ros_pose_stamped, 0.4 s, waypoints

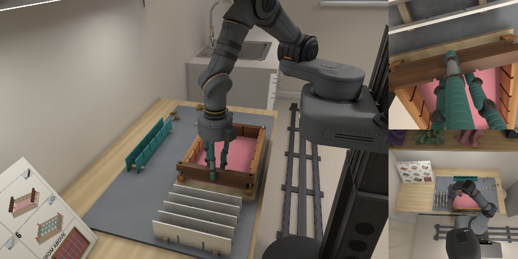R 390 225 92, 0 0 -100, 86 50 0, 33. Base. Camera 206 933 671, 29 -82 -50, -95 -31 -3
pose: {position: {x: 0.3902, y: 0.2253, z: 0.0919}, orientation: {x: 0.499, y: 0.867, z: -0.002, w: 0.001}}
gripper: {position: 0.0330}
base: {forward: 0.0000, left: 0.0000, turn_left: 0.000}

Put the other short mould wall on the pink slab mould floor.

pose: {position: {x: 0.3905, y: 0.2264, z: 0.0855}, orientation: {x: 0.498, y: 0.867, z: -0.001, w: 0.000}}
gripper: {position: 0.0242}
base: {forward: 0.0001, left: 0.0000, turn_left: 0.000}
